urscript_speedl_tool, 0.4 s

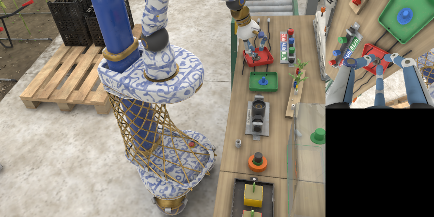R 274 800 1142, 34 94 0, -94 34 6, 25, tips 0 -21 147, 18 10 147, -17 10 146. Base. Camera 886, -10 68 72, 99 15 0

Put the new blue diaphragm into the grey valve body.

speedl(in_tool([0.156, -0.018, 0.001, -0.44, 0.12, 0.50]), a=5)
rq_move(210)
set_thumb([0.000, 0.000, 0.000])
set_index([0.000, 0.000, 0.000])
set_middle([0.000, 0.000, 0.000])
set_base([0.000, 0.000, 0.000])
